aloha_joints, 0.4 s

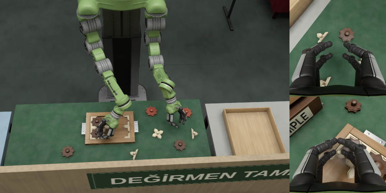R joints -21 9 58 35 106 105 -54, 659 -154 48, 43 -53 -73, -78 -62 0, 0, tips 18 -8 146, 18 7 145, -18 16 146, -18 -12 146. L joints 4 -9 65 65 133 102 -101, 631 304 96, 54 30 -79, 48 -88 0, 27, tips 18 22 146, 18 -22 146, -18 -22 146, -18 22 146. Torso joints 678. Base. Camera 1506 -63 1674, -56 10 -82, 9 99 5
[0.074, -0.160, 1.128, 1.129, 2.323, 1.785, -1.761, 0.22, 0.018, 0.022, 0.146, 0.018, -0.022, 0.146, -0.018, -0.022, 0.146, -0.018, 0.022, 0.146, -0.361, 0.154, 1.013, 0.610, 1.855, 1.824, -0.939, 0.00, 0.018, -0.008, 0.146, 0.018, 0.007, 0.145, -0.018, 0.016, 0.146, -0.018, -0.012, 0.146, 0.678, 0.000, 0.000, 0.000]

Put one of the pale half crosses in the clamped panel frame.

[0.074, -0.161, 1.128, 1.129, 2.323, 1.785, -1.761, 0.22, 0.018, 0.022, 0.147, 0.018, -0.022, 0.146, -0.018, -0.022, 0.146, -0.018, 0.022, 0.146, -0.361, 0.154, 1.013, 0.610, 1.855, 1.824, -0.939, 0.27, 0.018, -0.025, 0.146, 0.018, 0.025, 0.146, -0.018, 0.026, 0.146, -0.018, -0.025, 0.146, 0.678, 0.000, 0.000, 0.000]
